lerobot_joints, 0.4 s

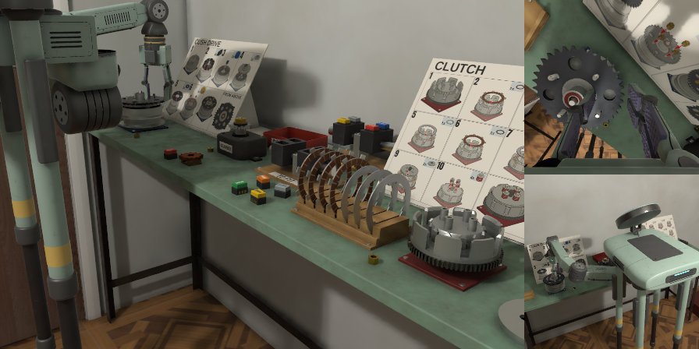R joints -97 108 80 91 73 99 -41, 568 404 108, 0 2 -100, 70 -71 -1, 53. Torso joints 592. Base. Camera -90 -1032 356, 57 76 -31, 81 -59 1
{"j1.pos": -97.3, "j2.pos": 107.7, "j3.pos": 80.2, "j4.pos": 90.7, "j5.pos": 73.0, "j6.pos": 98.9, "j7.pos": -40.6, "grip.pos": 44, "t1.pos": 591.6, "forward.pos": 0.0, "left.pos": 0.0, "turn_left.pos": 0.0}

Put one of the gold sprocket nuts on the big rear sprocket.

{"j1.pos": -97.2, "j2.pos": 108.1, "j3.pos": 79.8, "j4.pos": 90.1, "j5.pos": 72.5, "j6.pos": 99.4, "j7.pos": -40.4, "grip.pos": 44, "t1.pos": 591.7, "forward.pos": 0.1, "left.pos": 0.0, "turn_left.pos": 0.0}
